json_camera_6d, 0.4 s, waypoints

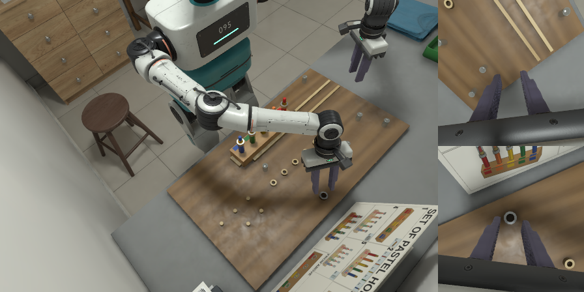R 327 130 943, 18 71 68, -97 22 3, 39. L 466 -246 1021, 13 52 84, -21 -82 54, 36. Base. Camera 970, -14 -52 -84
{"right": {"position": [0.327, 0.130, 0.943], "rotation": [0.134, 0.670, -0.730, -0.975, 0.223, 0.026], "gripper": 0.039}, "left": {"position": [0.466, -0.246, 1.021], "rotation": [-0.969, 0.247, 0.000, -0.208, -0.816, 0.540], "gripper": 0.036}, "base": [0.000, 0.000, 0.000]}

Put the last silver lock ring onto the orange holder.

{"right": {"position": [0.334, 0.151, 0.960], "rotation": [0.166, 0.656, -0.736, -0.968, 0.250, 0.005], "gripper": 0.039}, "left": {"position": [0.466, -0.246, 1.021], "rotation": [-0.969, 0.247, -0.001, -0.208, -0.816, 0.540], "gripper": 0.036}, "base": [0.000, 0.000, 0.000]}
